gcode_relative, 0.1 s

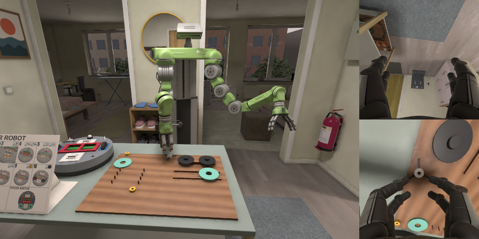R 511 -332 74, 0 -1 -100, 100 -8 0, 39, tips 19 -28 146, 18 28 147, -18 27 146, -18 -27 147. L 550 455 74, 41 -14 -90, 32 95 0, 126, tips 18 74 147, 18 -74 147, -18 -74 147, -18 74 147. Base. Camera 1327 -557 506, -89 33 -31, 35 94 -1

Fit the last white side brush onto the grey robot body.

T1 G91 G1 X0.0 Y0.0 Z0.0 A0.0 B0.0 C0.0 S39.3
